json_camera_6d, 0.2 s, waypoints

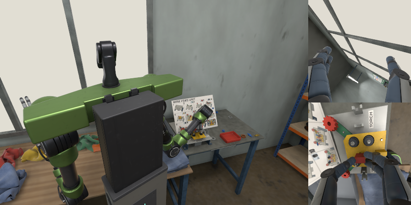R 331 211 1318, -2 84 54, 25 53 -81, 19, tips 0 -17 145, 12 18 146, -12 18 146. L -735 22 957, -59 -79 20, -45 52 73, 126, tips 0 75 145, 12 -74 147, -12 -74 147. Base. Camera 924, -1 -89 -45
{"right": {"position": [0.331, 0.211, 1.318], "rotation": [0.968, -0.123, 0.217, 0.249, 0.531, -0.810], "gripper": 0.019, "thumb": [0.000, -0.017, 0.145], "index": [0.012, 0.018, 0.146], "middle": [-0.012, 0.018, 0.146]}, "left": {"position": [-0.735, 0.022, 0.957], "rotation": [0.674, -0.338, 0.656, -0.450, 0.516, 0.729], "gripper": 0.126, "thumb": [0.000, 0.075, 0.145], "index": [0.012, -0.074, 0.147], "middle": [-0.012, -0.074, 0.147]}, "base": [0.000, 0.000, 0.000]}

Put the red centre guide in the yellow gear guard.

{"right": {"position": [0.334, 0.211, 1.318], "rotation": [0.968, -0.123, 0.217, 0.249, 0.530, -0.810], "gripper": 0.004, "thumb": [0.000, -0.009, 0.142], "index": [0.012, 0.011, 0.144], "middle": [-0.012, 0.009, 0.144]}, "left": {"position": [-0.735, 0.022, 0.957], "rotation": [0.674, -0.339, 0.656, -0.450, 0.516, 0.729], "gripper": 0.126, "thumb": [0.000, 0.075, 0.145], "index": [0.012, -0.074, 0.147], "middle": [-0.012, -0.074, 0.147]}, "base": [0.000, 0.000, 0.000]}
